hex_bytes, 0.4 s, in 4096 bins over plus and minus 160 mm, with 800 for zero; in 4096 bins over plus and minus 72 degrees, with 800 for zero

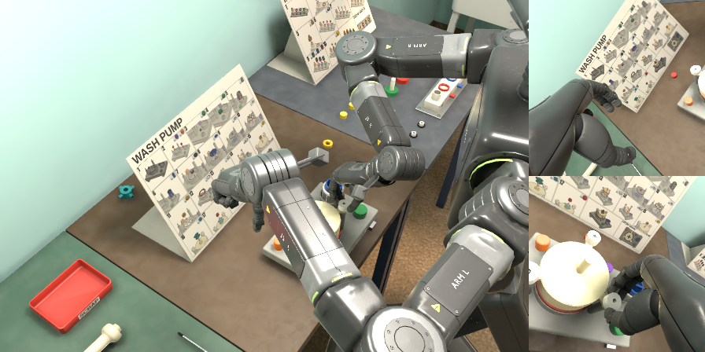R 191 978 846, -1 100 -1, -69 0 73, 17, tips 15 30 124, 24 63 126, 6 62 125, -10 43 56, -22 42 51. L -28 784 660, -1 100 0, 50 0 -86, 62, tips 15 -8 124, 24 -85 125, 7 -85 125, -10 -41 66, -22 -39 60. Base. Camera 1927, 0 72 69, 100 -1 0

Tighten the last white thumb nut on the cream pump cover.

8098018078068015BEC587CB76D81B80F8668177FE85C8188008008008008008007FA808801800800800599800800800800800800800800800800800800800800800800800800
